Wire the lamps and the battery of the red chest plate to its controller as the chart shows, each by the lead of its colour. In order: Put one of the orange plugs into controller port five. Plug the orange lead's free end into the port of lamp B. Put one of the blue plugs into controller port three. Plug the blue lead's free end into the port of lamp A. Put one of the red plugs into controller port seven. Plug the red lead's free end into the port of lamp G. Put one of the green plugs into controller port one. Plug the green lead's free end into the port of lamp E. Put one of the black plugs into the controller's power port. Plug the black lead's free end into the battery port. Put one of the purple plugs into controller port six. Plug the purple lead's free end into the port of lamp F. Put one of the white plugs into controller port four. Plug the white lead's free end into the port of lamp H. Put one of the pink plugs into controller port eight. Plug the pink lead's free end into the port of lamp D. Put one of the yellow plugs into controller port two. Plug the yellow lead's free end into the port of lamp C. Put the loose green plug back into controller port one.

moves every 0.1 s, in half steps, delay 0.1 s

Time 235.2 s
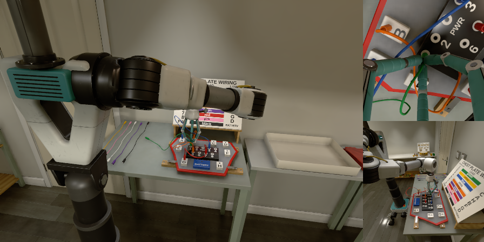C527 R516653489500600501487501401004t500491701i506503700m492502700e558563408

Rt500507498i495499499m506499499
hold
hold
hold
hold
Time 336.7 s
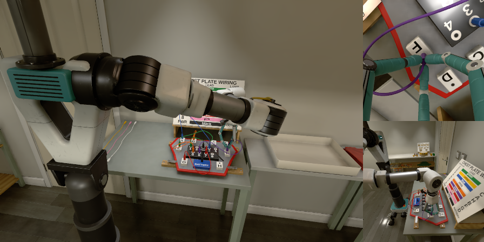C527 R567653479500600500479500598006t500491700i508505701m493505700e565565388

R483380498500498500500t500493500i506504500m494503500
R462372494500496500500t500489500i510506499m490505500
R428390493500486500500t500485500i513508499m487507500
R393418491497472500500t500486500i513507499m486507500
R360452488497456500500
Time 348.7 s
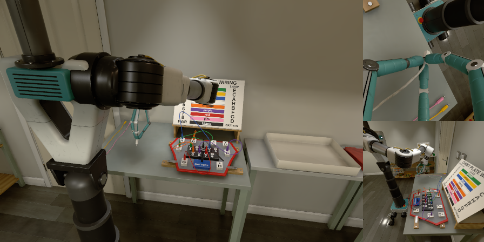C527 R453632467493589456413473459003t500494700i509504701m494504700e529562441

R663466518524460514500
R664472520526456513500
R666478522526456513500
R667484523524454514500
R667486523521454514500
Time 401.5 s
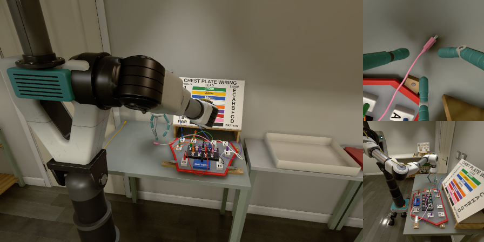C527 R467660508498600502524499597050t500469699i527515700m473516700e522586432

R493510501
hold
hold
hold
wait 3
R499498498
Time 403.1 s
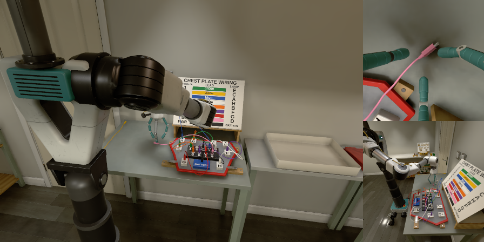C527 R466663509498600501495499600050t500469699i527515700m473516700e522585433

R496498498500488500500
hold
hold
hold
R499498498t500501500i502502500m501499500
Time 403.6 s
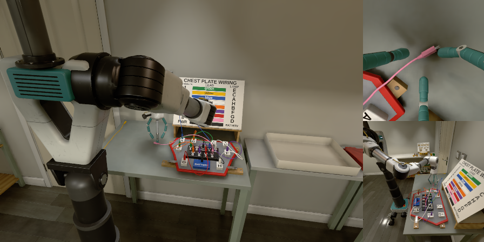C527 R466663509498600501487499599050t500470699i529517700m474515700e522584434

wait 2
Ri502501500
Rt500501500i503501500m501499500
hold
Ri502501500
Ri502501500
Rt500501500i502501500m501500500
Ri502501500
Ri502501500
Rt500501500i502501500m501499500
Ri502501500
Ri502501500
R498500497t500503501i502501500m503498501
R502510496
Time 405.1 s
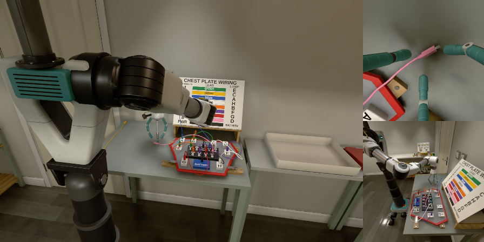C527 R466663509498600501487499599051t500473700i536520699m477513700e522584434

R507524492t500503501m503498501
R511532491t500503501m503498501
R511534491501500502500t500503501m504498501
R508528494t500504500m504498500
R503520498t500505500m505497500
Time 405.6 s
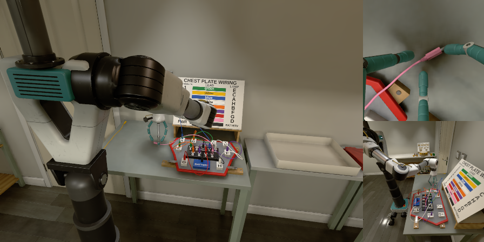C527 R468669508497600501487498599043t500478701i536521699m482510701e522587432

R499512498t500505500m506497499
R496508498t500505500m506497499
Rt500506499m506497499
Rt500506499m505497499
Rt500506499i499500501m505497499
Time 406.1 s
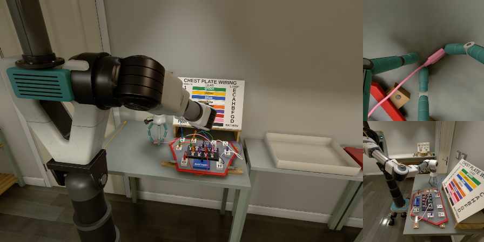C527 R468671508497600501487498599031t500488700i537521699m491505700e522587431

Rt500506500
R499494498503500508500t500504500
R499492498507500518500i498500500
R499490498511500530500i498499499
R497486500514500537500i499499499
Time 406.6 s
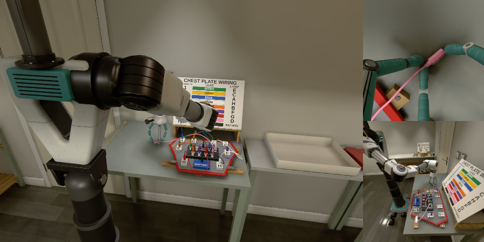C527 R467670508489599504487495599024t500493700i536521700m494504699e525588428

R499482498519500543500i501500499e564504439
R500480497519500546500
R500478497520500548500
R502478499519500543500
R502484499515502532500
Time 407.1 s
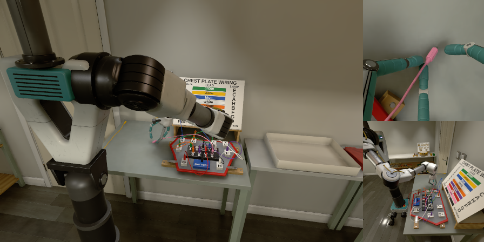C527 R465667508460590516491479597025t500493700i536521699m494504699e537589416

hold
R499494498503500508500
hold
hold
hold
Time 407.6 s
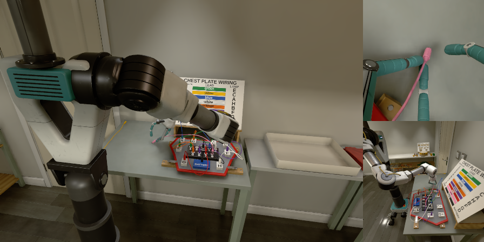C527 R465665508453586519493475597025t500493700i536521699m494504699e539590413

Ri495497500
Ri497498501
hold
Ri497498501
Ri497498501
Ri497498501
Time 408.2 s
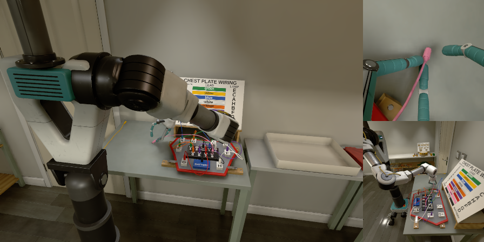C527 R465665509454586519493475597021t500493700i532519700m494504699e539590413

Ri497498501
Ri496498501
Ri496498501
Ri495497500
Ri495497500
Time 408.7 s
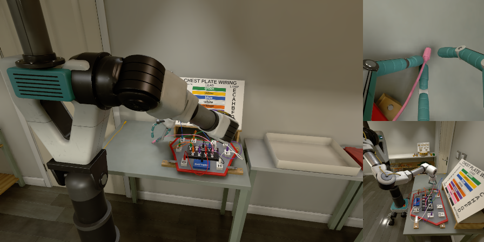C527 R465665509454586519493475597017t500493700i526515702m494504699e539590413

Ri495497500
Ri495497500
Ri495497499
Ri494497499
Ri495497499
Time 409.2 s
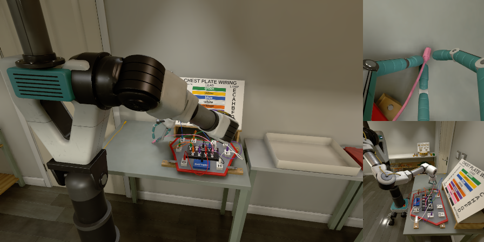C527 R465665509454586519493475597010t500493700i518510701m494504699e539590413

Ri495497500
Ri495497500
Ri495497500
Ri495497499
Ri494497499
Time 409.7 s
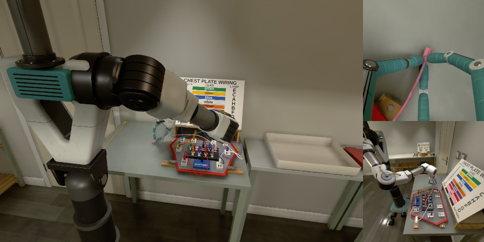C527 R465665509454586519493475597005t500493700i510506700m494504699e539590413

hold
Ri494496499
Rt500501499i494495498
R497496500
R497486500
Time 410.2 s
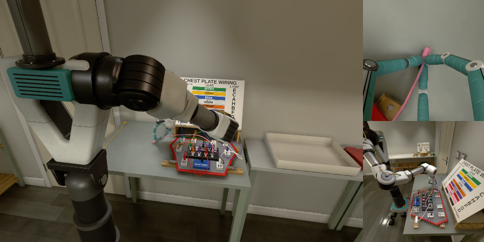C527 R465665509454586519493475597003t500492700i507504700m493503700e539590413

R499472498t500503499
R510444497498500497500
R525416496498500494500t500505498m503500500
R545384495495500491500t500505498m504500500
R561364493494500487500t500506498i495497498
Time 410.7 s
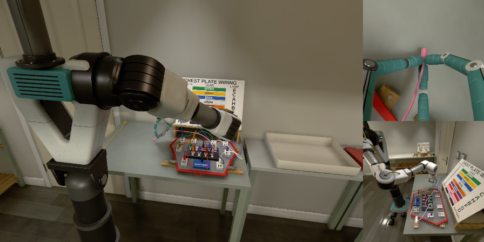C527 R469654508456588518493476597002t500493699i507504700m494504700e543585413

R573354493493500485500
R585358491493500482500
R607386489494500479500
R627418489493500478500e544432488
R648452487494500477500
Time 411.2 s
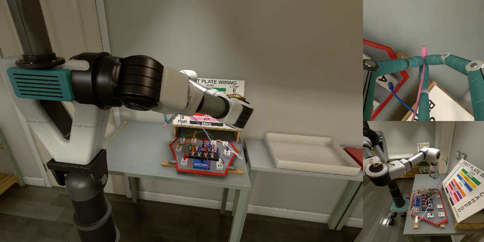C527 R488630507467593515490481598002t500494699i507505700m494505700e551571413

R661472487493500475500
R667484485494502474500
R668488483494502474500
R670488482494502474500
R671490484496500473500
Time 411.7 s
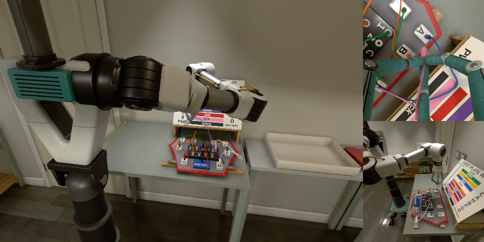C527 R522627504483598512488486598002t500494699i507505700m494505700e558563407

R671490484496500473500
R668492483497500474500e518474478
R660498485497502474500e515476480
R647510485498502476500
R615542487502502480500
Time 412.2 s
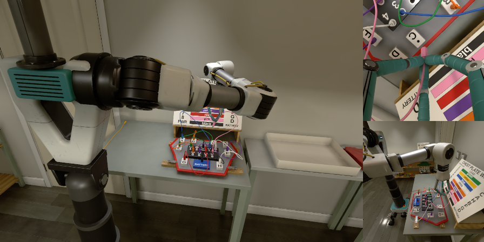C527 R556627501499600509487491599002t500494699i507505700m494505700e562558402

R581570489508500484500
R547590491508500488500
R522590493508500491500
R506574495508500494500
R499556496
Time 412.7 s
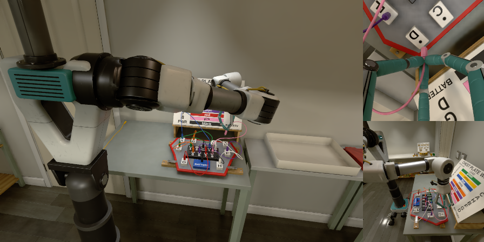C527 R568642500507599513486488598002t500494699i507505700m494505700e562562398

R498532497
hold
hold
hold
hold
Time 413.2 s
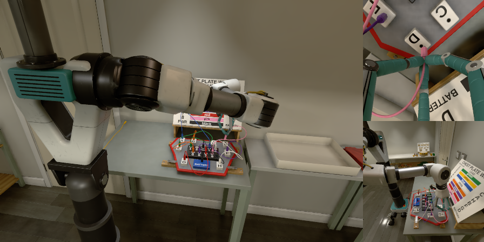C527 R568647500508599515486486598002t500494699i507505700m494505700e562564397

hold
hold
R495498497501502494500
R492502493500502487500
R492506493500502484500
R493510495499500483500
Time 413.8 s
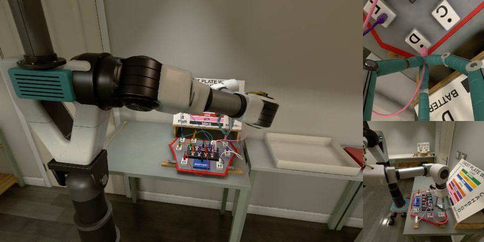C527 R568647500512598515486487598002t500494699i507505700m494505700e562564397

R496512498500500487500
R498514501
R502510503499500498500
R504508502497500505500
R502506503490500513500
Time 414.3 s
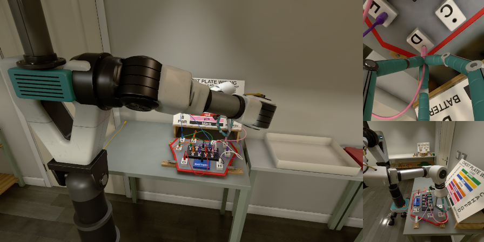C527 R569650500517598514486488598002t500494699i507505700m494505700e561566399

R502504503485500517500
R500502503482500519500
R500504500484500518500
R500506500487500516500t500498501i498497499m501498499
R499508498490500513500i498496498m501497498
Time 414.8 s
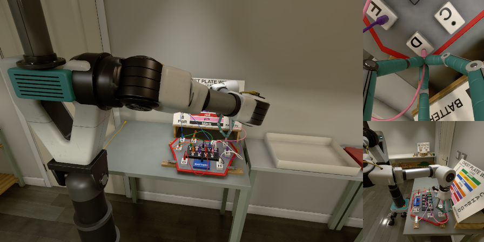C527 R569651500505600504487496599002t500494699i507505700m493505700e558566406

R499508498492500509500t500497501i497495498m501496498
R499508498493500508500i497496498m502497498
R498506497495500504500t500502500i496497499m504498499
Rt500506499i496499500m505501500
R498502497
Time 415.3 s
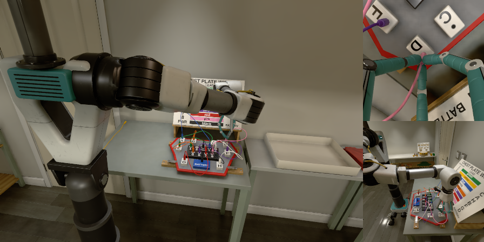C527 R568652500500600500487500599003t500491701i506502699m492502699e556567409

hold
hold
R498504497
R496506498
R496510498
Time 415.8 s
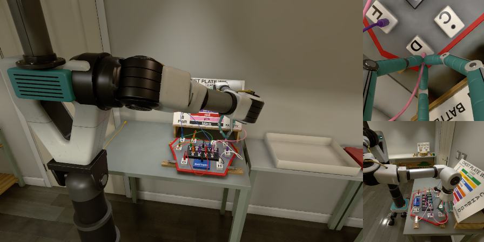C527 R568652500500600500487500599003t500492700i506503700m493504700e556567409

R498512497
R498514497
R498516494
R498516494t500501499m503498499
R498518494
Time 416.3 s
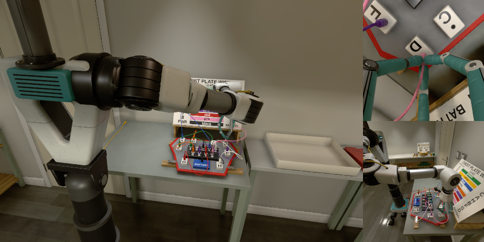C527 R568653500500600500487500599003t500493700i506503700m493505700e555567410

R498520494i497498499
R498520494t500502498e497502502
Rt500504498i498500500
Rt500506498
R499508496
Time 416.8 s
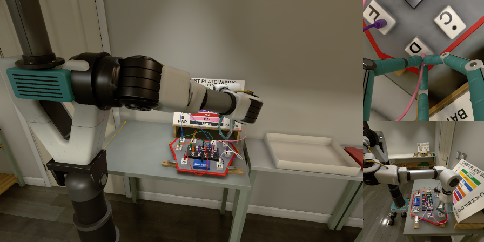C527 R568655500500600500487500599003t500492699i507503700m492505700e555567410

R498504497
R498502497
R499500498
hold
R498500497
hold
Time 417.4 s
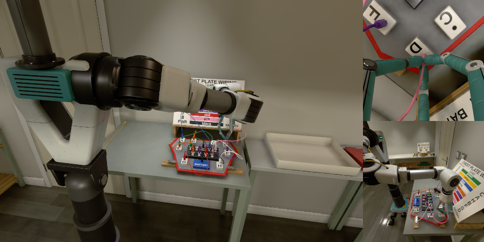C527 R568655500500600500487500599003t500493699i507504700m492505700e555567410

R498500497
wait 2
Rt500500501i499499500m502499500
R499498498t500500499i500500501m501500500
R498490497t500499500i501501500m499500500
R498476497t500499500i501501500m498501500
R498444497t500498500i502501500m498501500
R496410498t500497500i503502500m497502500
R486384496t500491500i508504499m494504499
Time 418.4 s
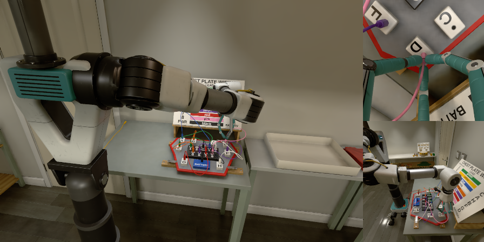C527 R568650500500600500487500599008t500490699i509505701m490506700e557564409

R467376493500498500500t500487500i511507499m490506499
R433390487500488500500t500483500i514508499m487507499
R400416480500476500500t500487500i512507500m488506500e514476489
R368448475498462501500e508488491
R350472472498452501500i503502500e503496498
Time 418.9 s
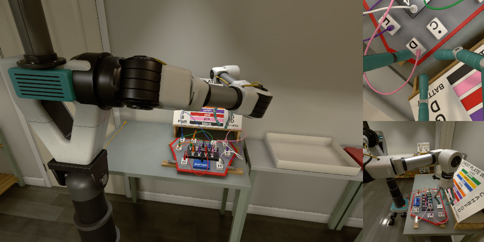C527 R558630499501600501480500598046t500470699i525515700m475515699e560559405

R337490469498444501500
R333498470498440501500
R331500468498438501500
R330500469497438502500
R333500470498440501500
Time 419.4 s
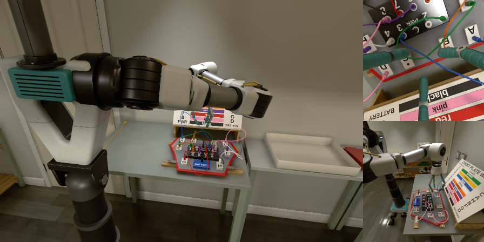C527 R526628493500600500444500583049t500469699i527516700m473515699e558561408

R330500469498440501500
R331500468498440501500
R331500468498438501500e454520557
R333504470498440501500
R334512471498444501500
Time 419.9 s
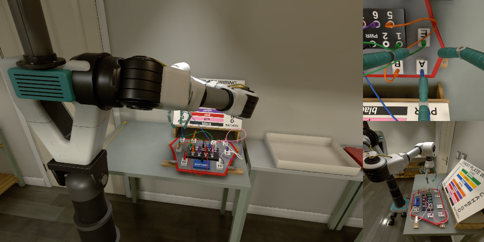C527 R493629488500600499415501553049t500469699i527516700m473515699e550566419

R335524470498450501500
R338536470498456501500
R340546469498460501500
R341550471500462503500
R341552471500464503500
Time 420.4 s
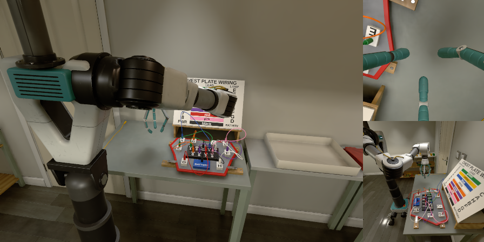C527 R462635482500600498403501523049t500469699i527516700m473515699e533574432

R341554471500464503500
R341554471501464502500
R341554471501464502500
R341554471501464502500e383528539
R341554471500464503500
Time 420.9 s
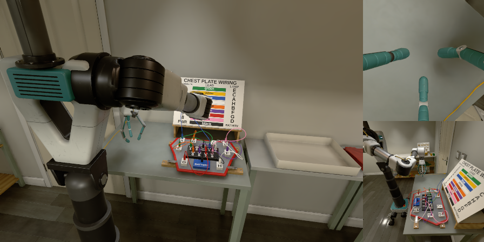C527 R431646477500600498400500498049t500469699i527516700m473515699e511582441

R341554471500464503500
R342554472501464502500
R344554471501464502500
R350552472501466502500
R370544475501470502500
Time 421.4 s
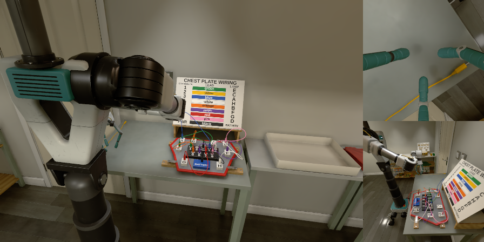C527 R400657472500600497403499474049t500469699i527516700m473515699e484586446

R397534480501478502500
R436520487501486502500
hold
hold
hold
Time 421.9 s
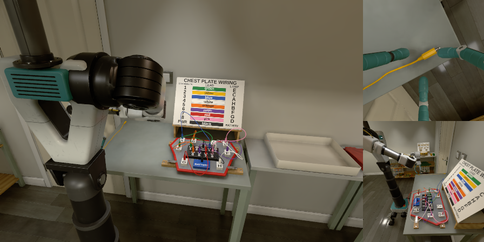C527 R384663469500600497408499462049t500469699i527516700m473515699e472587446

hold
Rt500501500i503501500m501500500
hold
Ri503502500
Ri502502500m501499500
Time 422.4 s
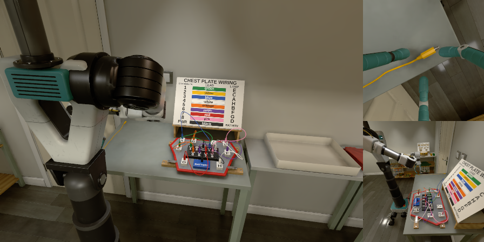C527 R384663469500600497408498462051t500470699i530517700m474515699e472587446

Rt500501500i502502500
Ri503501500
Ri503501500
Ri503501500m501499500
Rt500501500i502502500
Ri502502500
Ri502502500m501500500
Rt500501500i503501500
Ri503501500
Rm501499500
R497500500t500503501i502501500m503498501
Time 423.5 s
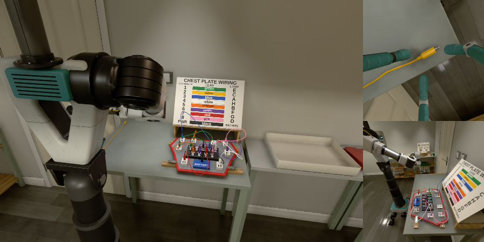C527 R384663469499600497408498462053t500472699i537521699m476514699e472587446

R497510505
R496522511t500503501m503498501
R498532517t500503501m503498501
R499534518t500503501m504498501
R500530513t500504500m504498500
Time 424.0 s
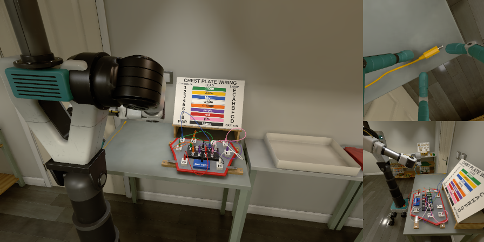C527 R384667471500600497408499462047t500477701i538522699m481511701e471588445

R499522506500500500500t500505500m505497500
R498516501t500506499m505497499
Rt500505499m505497499
Rt500506499m505497499
R499502498t500505500m505497500
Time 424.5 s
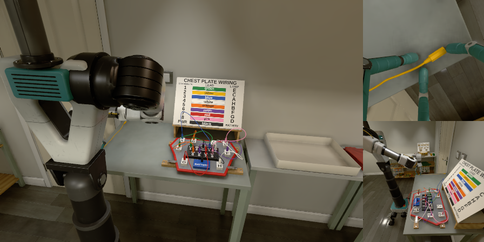C527 R384671472500600497408498462036t500486700i539522699m488507700e470589444

Rt500505500i499500501m505497500
R499500498498500501500t500505500i498500501m504497500
R498496501490500500500t500505499m503498499
R498494504481500502500i497499500
R499490508470500504500
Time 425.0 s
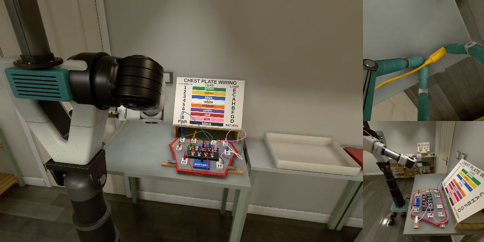C527 R384671472499600493408496462026t500493700i538523700m494503700e469588445

R500488510461500506500i499499499
R502484512454500506500i501500499
R500480513451500506500
R499478511449500507500i502501500
R497480510454500506500
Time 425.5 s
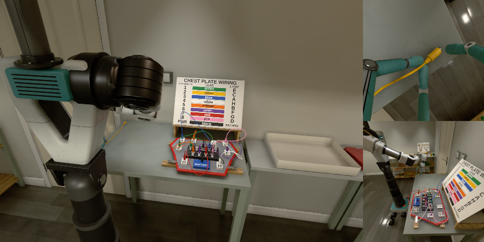C527 R384668473496593463408482465025t500493699i538522699m494503700e461584446

R498484504467500506500
R497490500
hold
hold
hold
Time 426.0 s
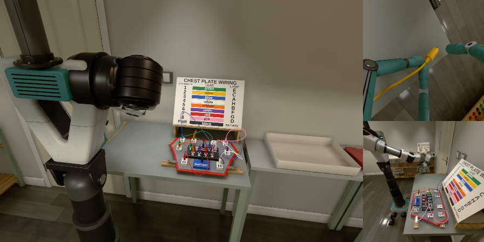C527 R384665473493586450409474468026t500494699i538522699m494503700e453581446

hold
Ri494496500
Ri497498502
Ri497498502
Ri497498502
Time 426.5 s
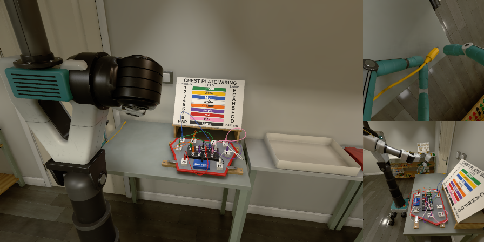C527 R384665473493586450409475468023t500494699i535520701m494503700e453581446

Ri495497501
Ri495497500
Ri494497500
Ri494497500
Ri495497500
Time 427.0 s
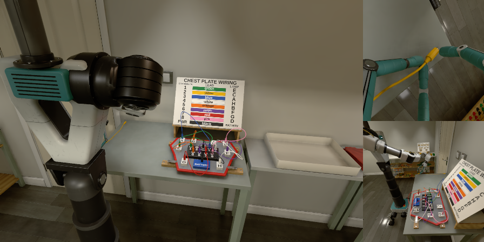C527 R384665473493586450409475468017t500494699i527516702m494503700e453581446

Ri495497500
Ri495497500
Ri494497500
Ri494497500
Ri494496499
